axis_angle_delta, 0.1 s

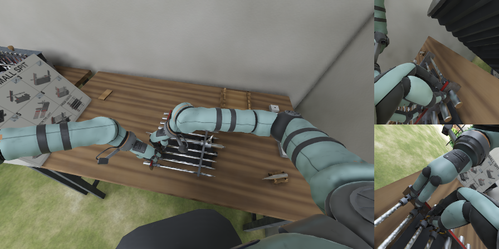R 415 -6 103, 0 0 -100, 36 93 0, 0, tips 13 34 104, 18 43 106, 2 44 105. L 381 31 92, 10 -15 -98, 45 89 -9, 2, tips 14 -33 104, 18 -47 104, 2 -47 105. Base. Camera 111 -20 613, 60 -17 -78, -25 -97 2

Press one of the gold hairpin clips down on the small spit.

right position: 0.0 -0.1 0.1; rotation: -0.98 -0.02 0.20 0.1; thumb: 0.5 3.4 -2.1; index: -0.3 -2.5 -1.5; middle: 0.2 -1.3 -0.7
left position: 0.0 0.0 -0.1; rotation: 0.22 -0.23 0.95 0.1; gripper: 0.0; thumb: 0.4 -3.1 -1.8; index: -0.2 1.7 -0.9; middle: 0.2 1.4 -0.8
base: 0.0 0.0 0.0
